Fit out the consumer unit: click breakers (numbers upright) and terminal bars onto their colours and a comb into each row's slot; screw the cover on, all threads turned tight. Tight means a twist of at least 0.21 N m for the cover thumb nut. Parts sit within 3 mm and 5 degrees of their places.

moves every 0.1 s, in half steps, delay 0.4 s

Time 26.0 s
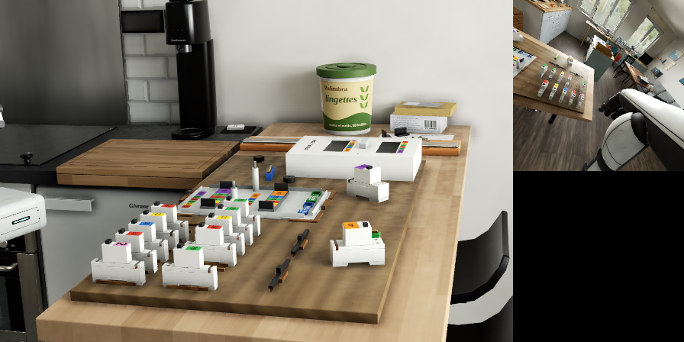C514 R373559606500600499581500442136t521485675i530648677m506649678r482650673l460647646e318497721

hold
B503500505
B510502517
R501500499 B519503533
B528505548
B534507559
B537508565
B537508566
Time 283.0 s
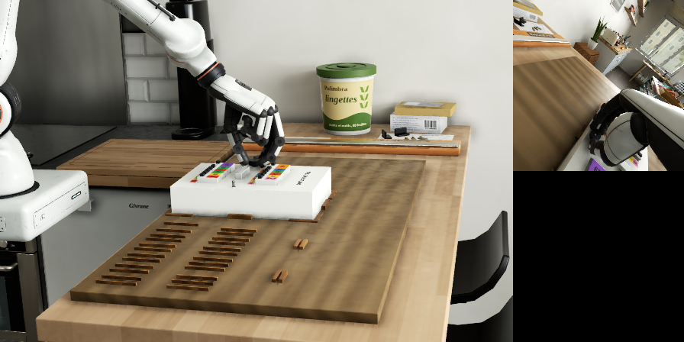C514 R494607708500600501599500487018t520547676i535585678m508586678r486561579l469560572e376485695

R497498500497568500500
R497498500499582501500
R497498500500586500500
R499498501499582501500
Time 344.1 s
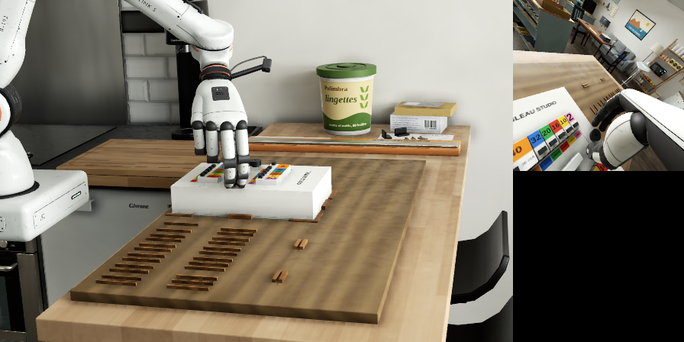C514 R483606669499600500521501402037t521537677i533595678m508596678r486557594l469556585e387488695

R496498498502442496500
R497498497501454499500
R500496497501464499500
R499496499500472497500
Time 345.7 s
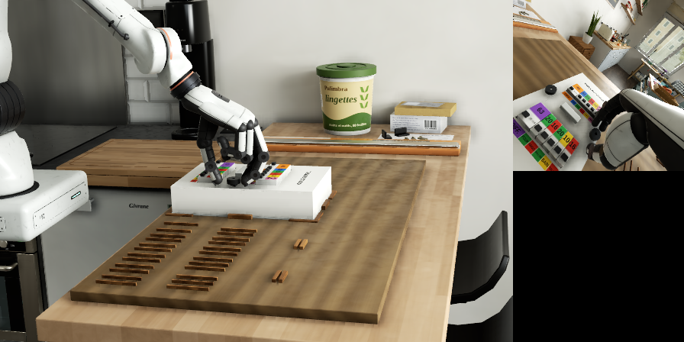C514 R483606669499600500600501498037t521537677i533595678m508596678r486557594l469556585e368484689

R500498497501432501500
R500500497501424501500
R500502497501414501500
R499502499503404503500
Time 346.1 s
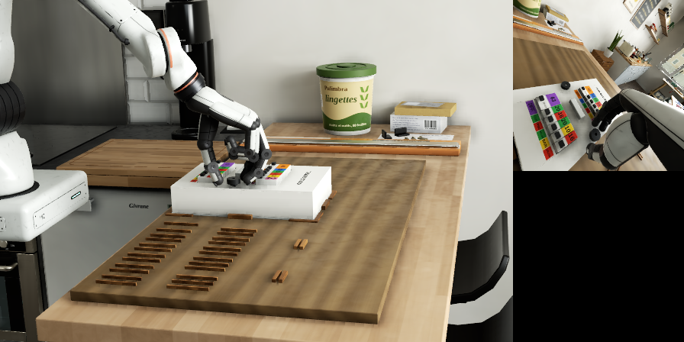C514 R484606669500600500596500529037t521537677i533595678m508596678r486557594l469556585e373484686

R499502499501394504500
R499502499501392504500t500502500i500499500
R499502499501404504500t500506500i500495500m501496500
R499504499501422504500
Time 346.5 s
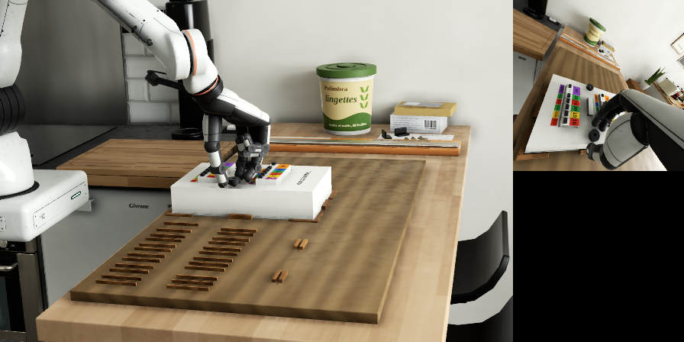C514 R484606669501600499561500579037t521537677i533595678m508596678r486557594l469556585e385488679

R497502500500450506500t500505500i500495500m500495500
R497502500498480504500t500505500i500495500m500495500
Rt500505500i500495500m500495500
Rt500501500i500495500m500495500
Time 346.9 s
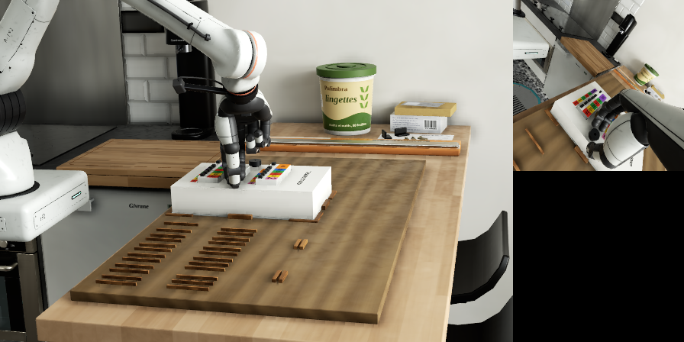C514 R485606669502600500490500599031t521541677i533592678m509594678r486557594l469556585e404499672

Rt500499499i500500499m500495500
Rt500504499i500498499m500499500
R497500497500510500500t501511498i499496499m500498499r500500498l501500498
R497498497500538500500t501514497i499493499m500497498r500500496l501501496
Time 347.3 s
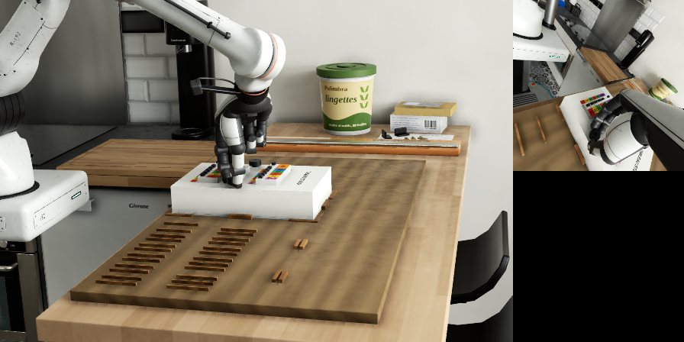C514 R485606669500600500475500597021t521545677i534588679m509588678r486557594l469556585e409503672

R496498498500566500500r500500496
R494498500499588499500t502512496i499492497m499495497r500500496l501501496
R494498500499602499500t503514496i498492497m499494497r500500496l501501497
R496498501499606496500r500501496l501501497
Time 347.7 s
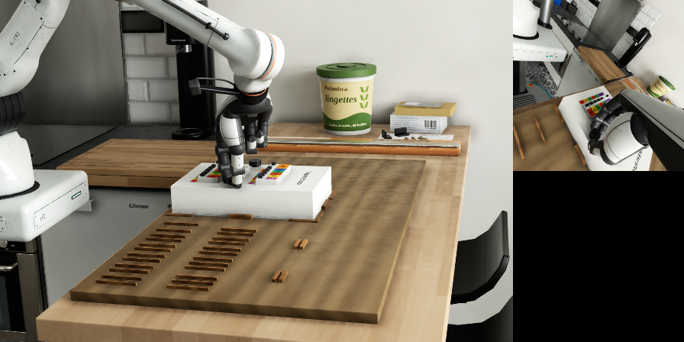C514 R485606669500600500482500598019t521547677i534587678m509587678r486557593l470556584e409502672

R496496501499602496500t504515496r500501496l500501497
R496496501499592496500r500501496l500500497
R496496501497586497500i499492498r500501496l500500497
R496496501497574497500t504515496r499501496l500501497
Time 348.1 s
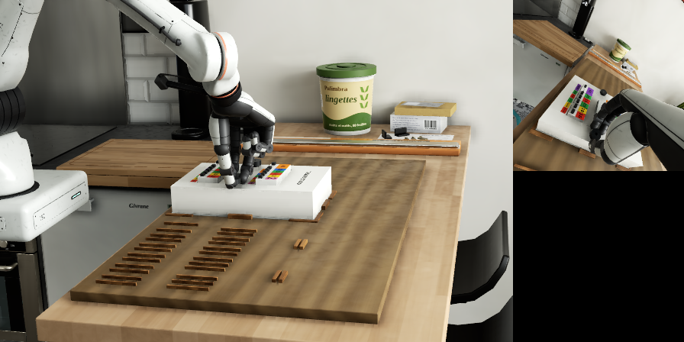C514 R484607669498600500557501582017t520547676i534586678m508585677r486557587l470558578e390491676

R497496503496560496500
R497496503497548497500r499502498l500501498
R497496503497540497500
R499498501497536500500
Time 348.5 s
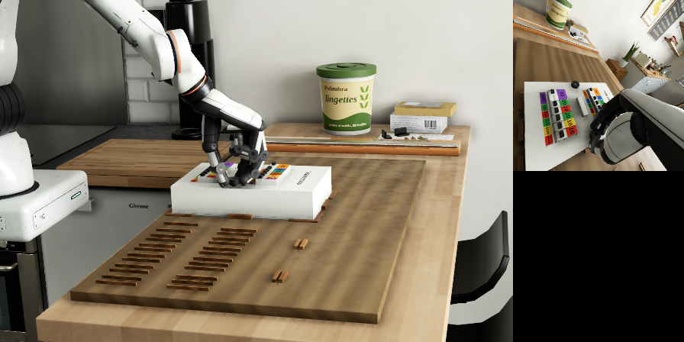C514 R484607669498600501595501531017t520548676i534586678m508586677r486558582l470558574e375485685

R499498501497530500500
R499498501499526499500
R499496501499522499500
R499496501499520499500
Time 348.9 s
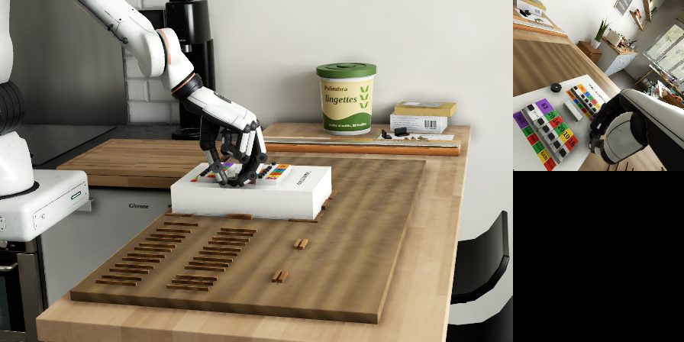C514 R483607669499600501600501502017t520548676i534586678m508586677r485560580l469559573e370484688

R499498501497522500500t505514496i498491497r500501499
R499498501499522501500
R499496501500522500500
R499496501500524500500
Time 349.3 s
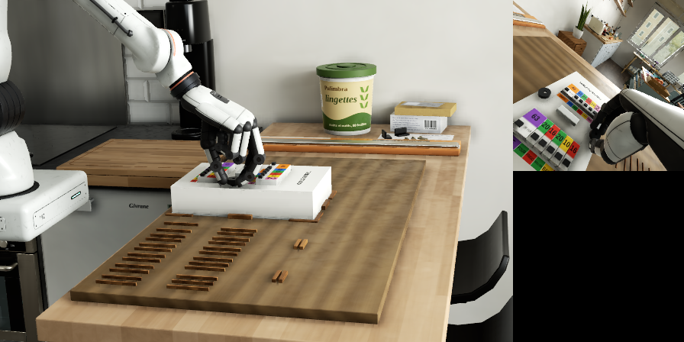C514 R483607669500600501598500480017t520548676i534586678m508586677r485560580l469559573e367484689

R499498501499526501500
R500498503497530500500
R500496503497534500500
R499498501500540500500
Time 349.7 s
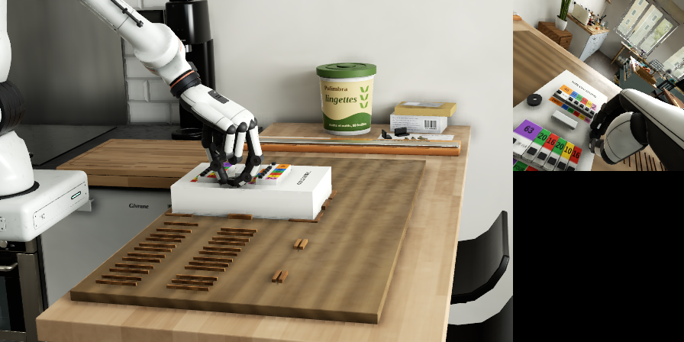C514 R483607669500600501594501466017t520548676i534586678m508586677r486561579l469559572e367483690

R500498503500550500500
R500496503497568500500
R501496501497582500500
R503498503499586501500
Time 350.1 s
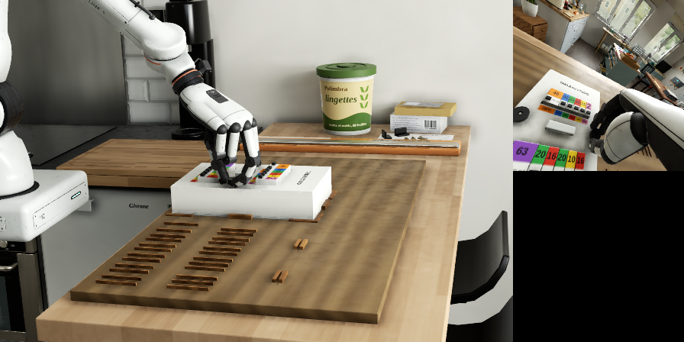C514 R483607669500600501583501444017t520548676i534586678m508586677r486561579l469559572e368484691

R501498501499582501500
R501496501499578501500t506514496i498490497m500496499
R501496501500576503500
R503498500500578503500
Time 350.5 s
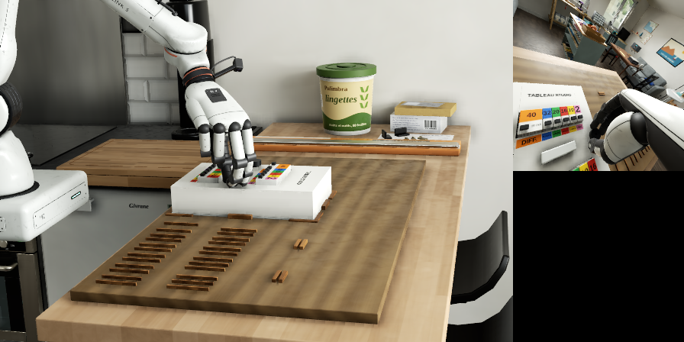C514 R483607669501600501542500409017t520548676i534586678m508586677r486561579l469559572e376485693

R503498500500580503500
R501498499500584500500
R501498499500592500500
R501498499501598501500
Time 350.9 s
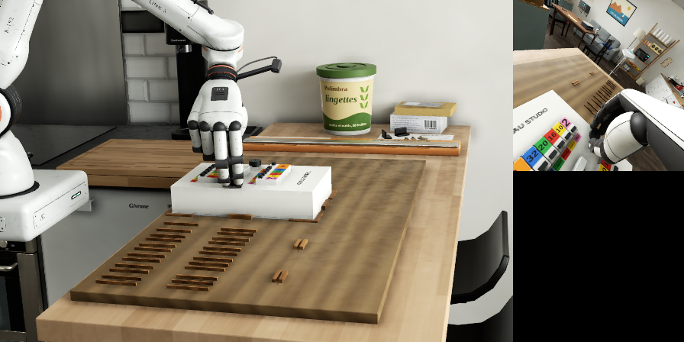C514 R483607670501600500483500401017t521548676i534587678m508586677r486561579l469559572e392490695

R502498496501606501500
R502498496501610499500
R499498496501614499500
R499498496503614500500
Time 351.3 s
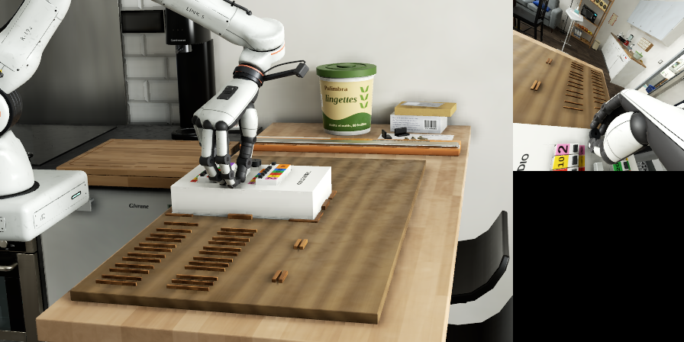C514 R484607670501600499426500433017t522548676i534587678m508586677r486561579l469559572e408499695

R497498494504610499500
R496496496503594497500
R496496496501576499500t502510497i498492497m500497498
R497496497503548497500t501504499i499497499m500499499
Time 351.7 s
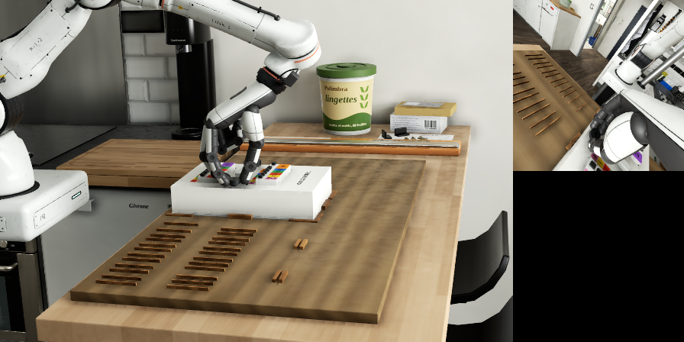C514 R485607670500600498403500523017t522548676i534587678m508585677r486561579l469559572e421511683

R496496498503522497500t501500500i500501500m500501500
Rt501499500i500502500m500501500
Rt501499500i500502500m500502500
Rt501498500i500503500m500503500
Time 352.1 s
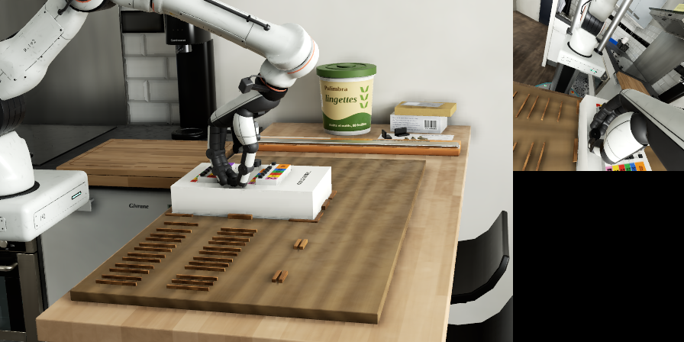C514 R485607669499600499430500572018t521547676i534587678m508586677r486561579l469559572e418510676

Rt500494500i500505500m500506500r500499502l500499502
Rt500492500i500506500m500508501r500496504
R499498501500478500500t499494500m500505501r500497509l501497507
R499498501500450500500r500499506l501499504
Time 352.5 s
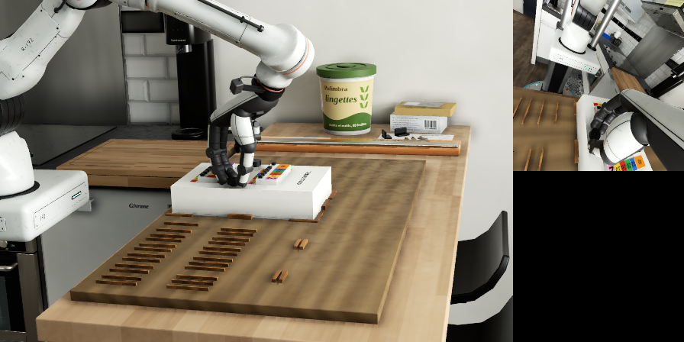C514 R485606669500600500432500574022t522546677i534589678m508587677r486561579l469559572e418509675

R500498503500422500500i499500500r500500504l501498508
R497498503500400500500m501500500r500500503l501499506
R498498504499392501500
R498498504497392503500r500500503
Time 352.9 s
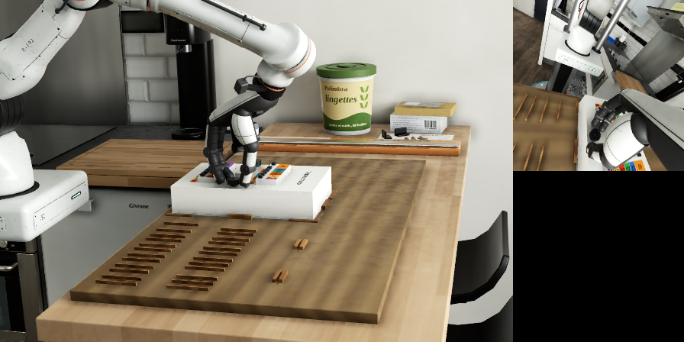C514 R485606669500600500424500565036t522538677i534595678m508595678r486557586l469557577e418509676

R497498503497388503500r500500503
R496498501497388500500r500500503
R496496501497390500500
R496494501497390500500
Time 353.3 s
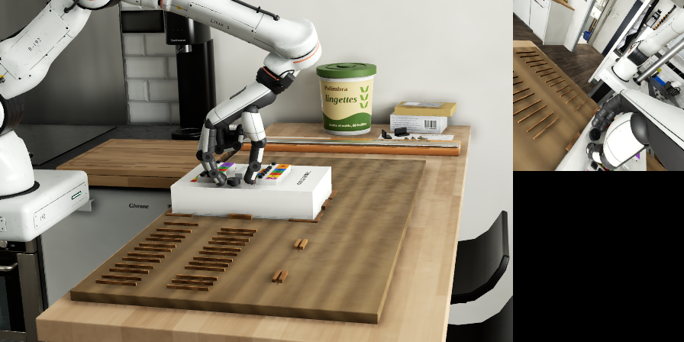C514 R485606670501600501401501486036t521538677i533595678m509595678r486557590l470555584e419508687

R497496500499396501500r500500501
R496496498499400501500
R496496498499402499500
R494496500500406497500
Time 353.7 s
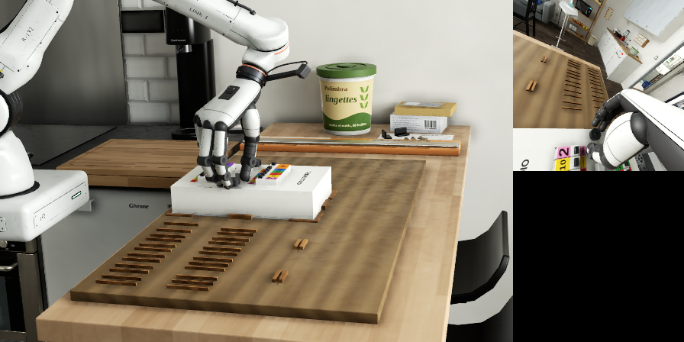C514 R484607670500600501436501423036t521538677i533595678m509595678r486557593l470556584e410500694

R494496500500408497500
R494496497500406497500
R494496497500412497500
R496496498501420499500
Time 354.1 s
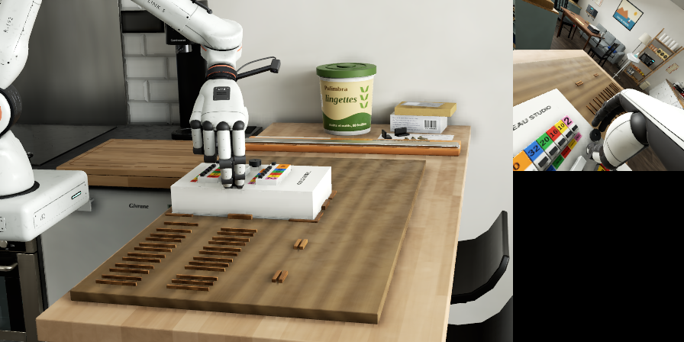C514 R484607670499600501515501401036t521538677i533595678m509595678r486557594l470556584e387488694

R497496500501432499500
R497496497500444497500
R497498497500456497500
R499496499500466497500
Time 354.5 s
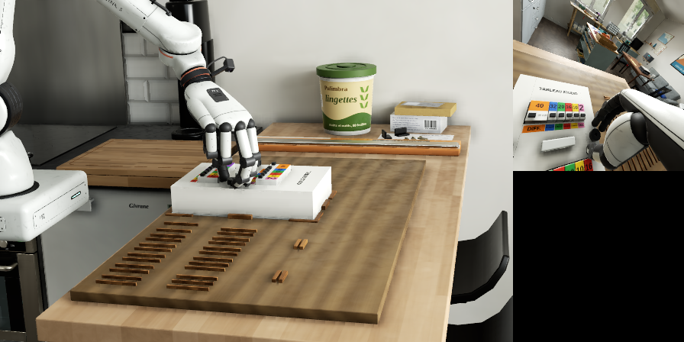C514 R483607669499600500573501432036t521538677i533595678m509595678r486557594l470556584e371484691

R499498499501472499500
R497498497501476499500
R499498496501478499500
R499498499501480499500
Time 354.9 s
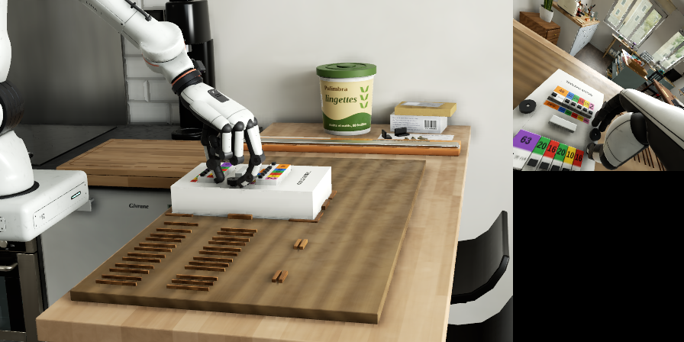C514 R483606669499600500591501459036t521538677i533595678m509595678r486557594l470556584e368484691

R499498499500480500500
R499498499500478500500
R499500499500478500500
R500500500501474499500
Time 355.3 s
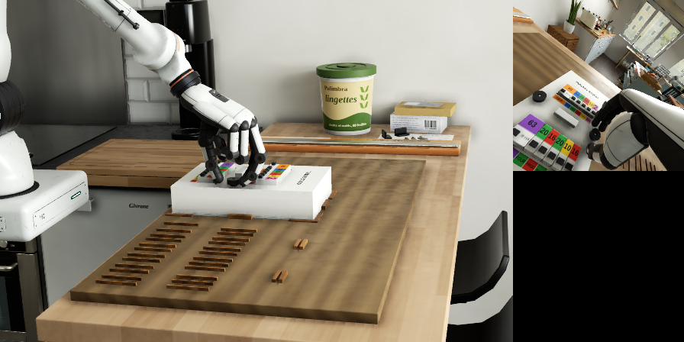C514 R483606669500600500597500477036t521538677i533595678m509595678r486557594l470556584e367483690

R500498500501472499500
R499496499501468501500
R499498499501460501500
R501500499501454499500
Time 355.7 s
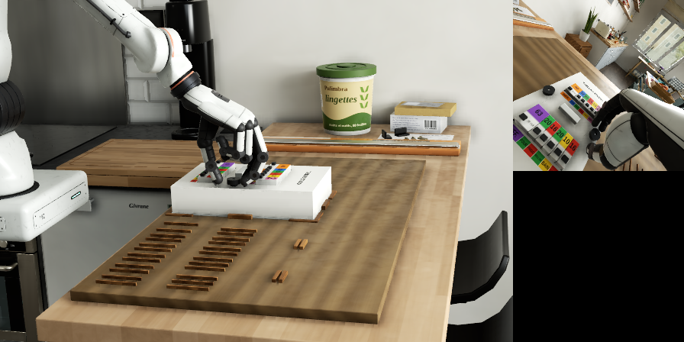C514 R483606669499600499600501494036t521538677i533595678m509595678r486557594l470556584e368484689

R500500497501444499500
R499498499501432501500
R500500497501422501500
R500500497501410501500
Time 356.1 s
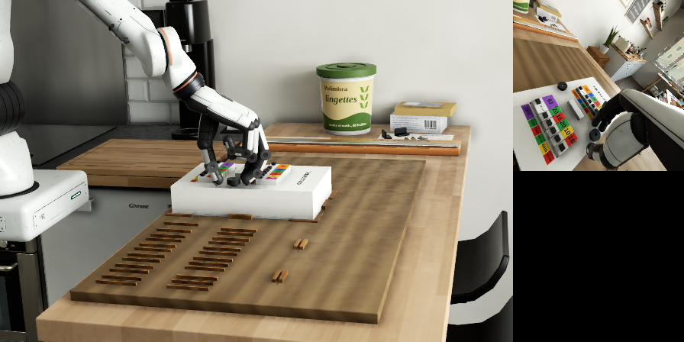C514 R484606669500600500597500526036t521538677i533595678m509595678r486557594l470556584e373485686

R499502499503400503500
R499502499501394504500
R499502499501394504500t500503500i500497500m500497500
R499502499501406504500t500505500i500494500m500494500
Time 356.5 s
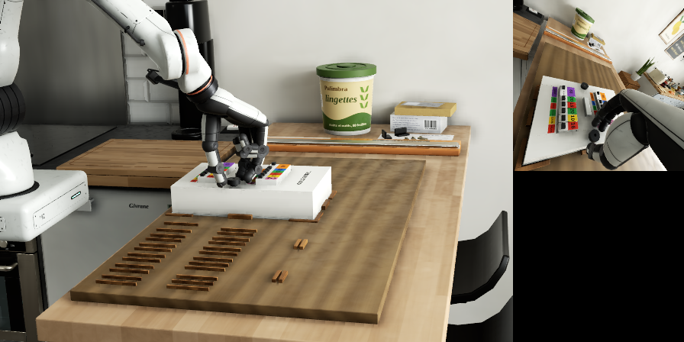C514 R484606669501600499572500569036t521538677i533595678m509595678r486557594l470556584e382487681

R499504499500426506500t500505500
R497504500500458506500t500505500i500494500m500494500
R497502500498484504500t500504500i500494500m500494500
Rt500504500i500494500m500494500
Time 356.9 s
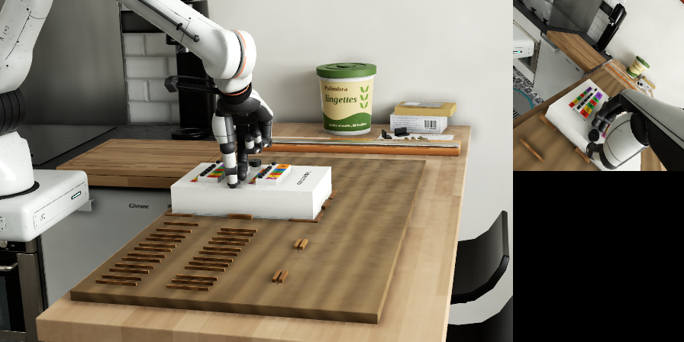C514 R485606669502600500502500600033t521539677i533593678m509593678r486557594l470556584e400497673

Rt500501499i500498499m500499499
R497500497500504500500t500506498i499497498m499498498r500500499l500500499
R497500497500528500500t501512496i499494497m499495497r500500496l501500496
R497498497500558500500t501515496i499492498m499493497
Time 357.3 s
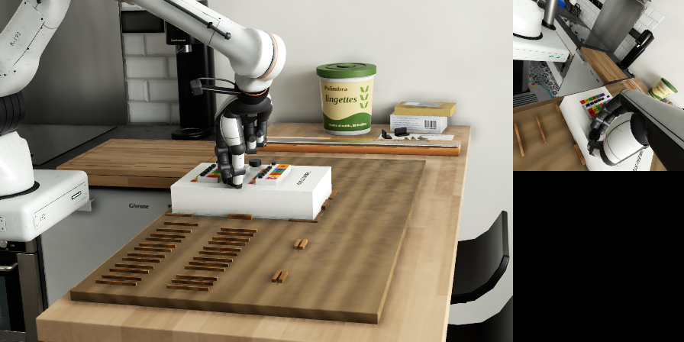C514 R485606669500600500474500597021t521544677i534587679m509586679r486557594l470556584e409503672

R494498497499584499500i499492498r500500496l501501496
R493496498499602499500r500500496l501501496
R494496500500606497500t503513497r500500496
R494496500499606496500r500501496l500501497
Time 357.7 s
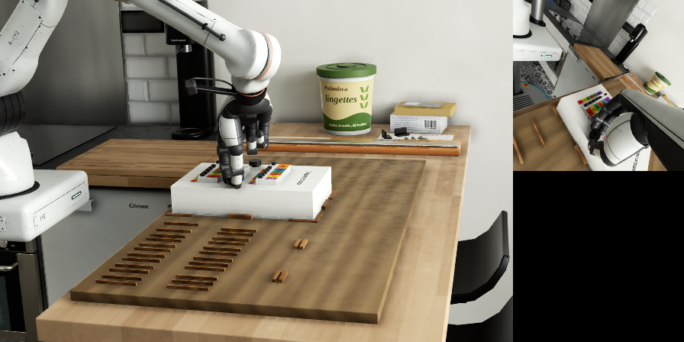C514 R485607669499600500496500600019t521546676i534586678m509585677r486557591l470556581e405500672

R493496501499596496500r500501496l500501497
R494496503497588497500
R494496503497576497500r499501496l500501497
R494496503497562497500
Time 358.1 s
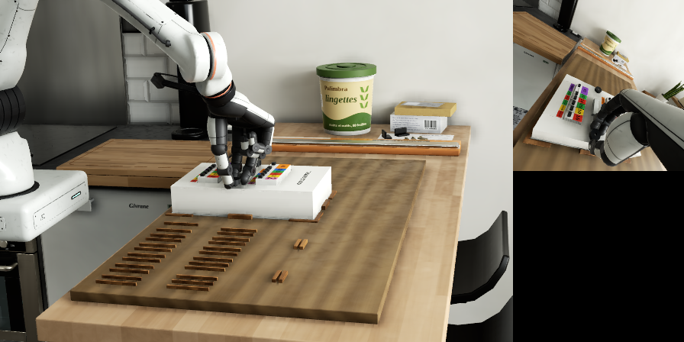C514 R484607669498600501560501580018t520546676i534586678m508585677r486557586l470557577e392492676

R494498503497552497500
R497498503497544497500t504513496i498491497r500502498l500501499
R497498503497536500500
R497498503497532500500
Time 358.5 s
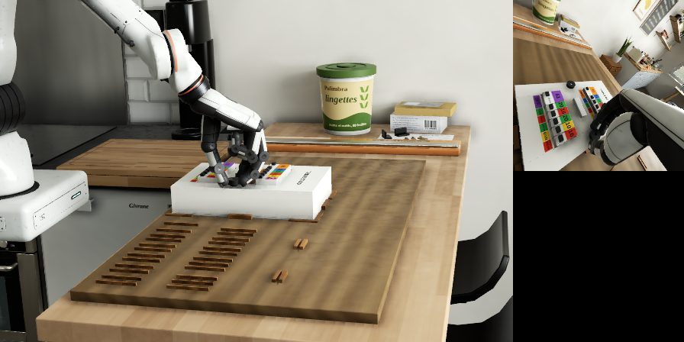C514 R484607669499600501596501529018t520547676i534586678m508585677r486558582l470558574e376485684

R497498503499528499500r499502499
R497496503499524499500
R497496503499522499500
R497498503500520500500
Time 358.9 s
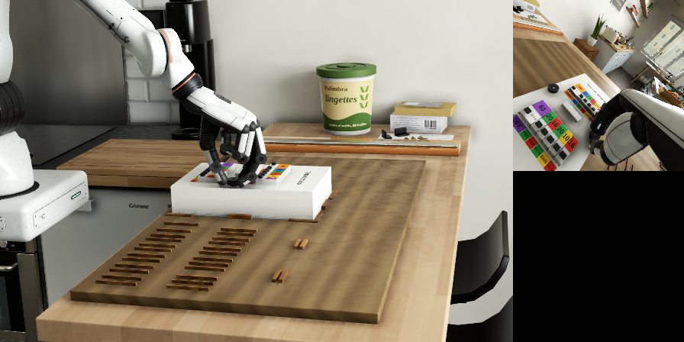C514 R483607669499600501600501498018t520546676i534586678m508585677r486560580l469559573e370484688

R497498503500520500500
R497496503499522501500
R497496503499524501500
R497498503500526500500
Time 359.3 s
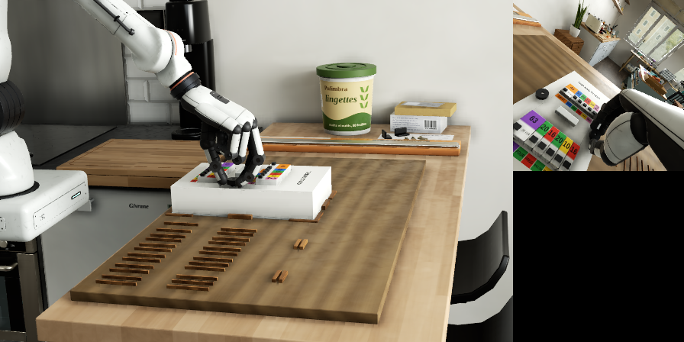C514 R483607669500600501597500477018t520546676i534586678m508585678r485561579l469559572e368484690

R498498504499528499500
R498498504497532500500
R498498504499538501500
R500496503500546500500
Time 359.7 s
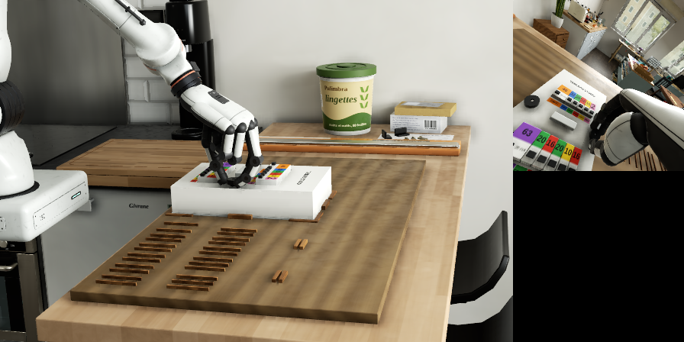C514 R483607669500600501593501462018t520547676i534586678m508586678r485561579l469559572e367484690

R500496503500562500500t505513496
R501498504499578501500
R501498504499586501500
R501496504497584500500
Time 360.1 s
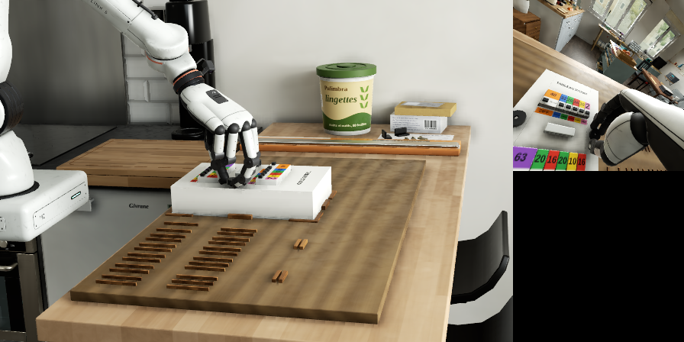C514 R483607669500600501576501435018t520547676i534586678m508585678r485561579l469559572e370484691

R503496503499580501500
R503498503499576501500
R503496503499576501500
R501496501501578501500
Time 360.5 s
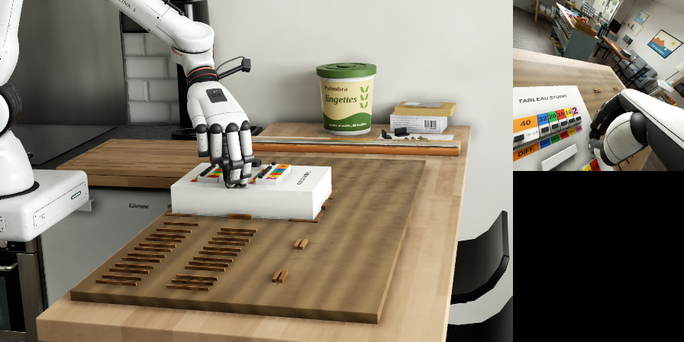C514 R483607669501600501532501405018t521546676i534586678m508585677r485561579l469559572e379486693

R503498500501582501500
R503496500500590500500
R501496499500596500500
R503498497501602501500
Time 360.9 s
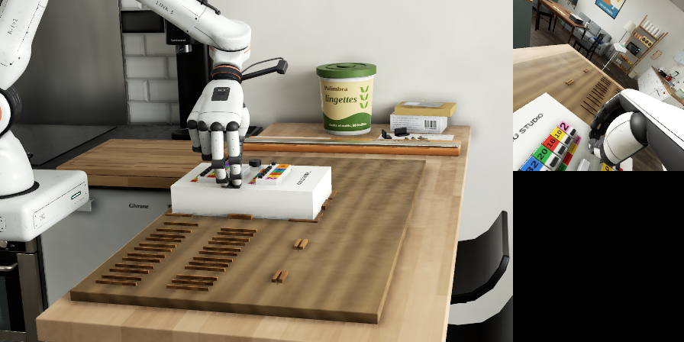C514 R483607670501600500473500404018t521547676i534586678m508585678r485561579l469559572e395492696

R503498497501608501500
R500498497501612499500
R499498496501614499500
R499496496501614499500
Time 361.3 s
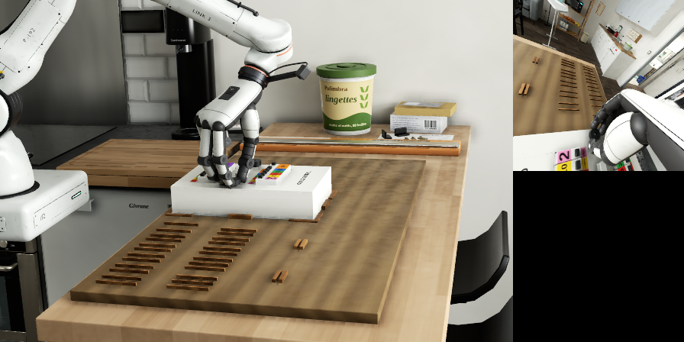C514 R484607670501600499417500444018t521547676i534586678m508585677r485561579l469559572e411501694

R497496494501602499500
R497496494503582497500t503511497m500495498
R497496497503558497500t501505499i499496499m500498499
R497496497503528497500t500499500i500501500m500501500
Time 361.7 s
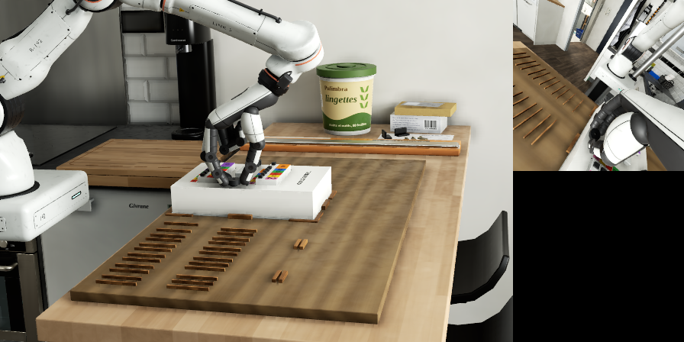C514 R485607670499600499404500526018t522547676i534587678m508585677r485561579l469559572e421511684

R497496497500510497500
Rt501499500i500502500m500502500
Rt501498500i500502500m500502500
Rt500496500i500504500m500503500
